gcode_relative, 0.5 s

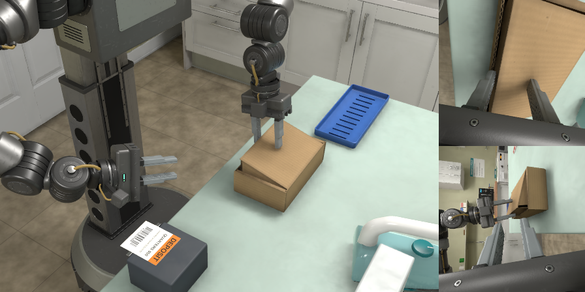R 461 -305 153, 48 86 -20, 19 -33 -92, 25. L 536 -37 94, 20 -13 -97, 98 7 19, 47. Base. Camera 1031 -893 863, -47 62 -62, 80 60 0

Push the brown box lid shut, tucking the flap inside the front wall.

T1 G91 G1 X-28.3 Y-75.8 Z-38.4 A8.8 B10.6 C-24.6 S24.8
T2 G91 G1 X-8.9 Y-0.6 Z-14.0 A-0.3 B6.4 C-0.2 S64.5
